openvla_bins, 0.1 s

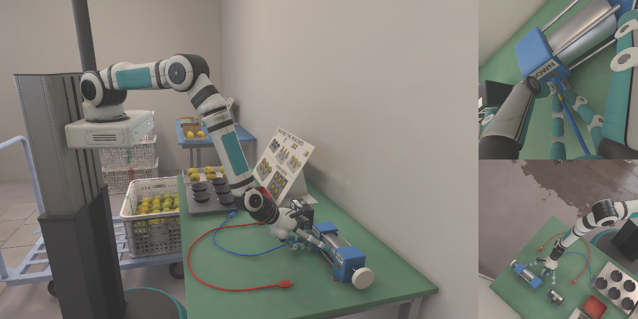R 217 257 930, 75 55 36, -62 78 11, 10, tips 0 -10 144, 105 -34 136, 9 11 145, -10 12 145, -105 -34 136. Base. Camera 1401, 0 -95 -31

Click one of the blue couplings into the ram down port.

130 127 129 128 128 128 0 128 128 128 127 128 128 128 128 128 128 128 128 129 128 128 128 128 128
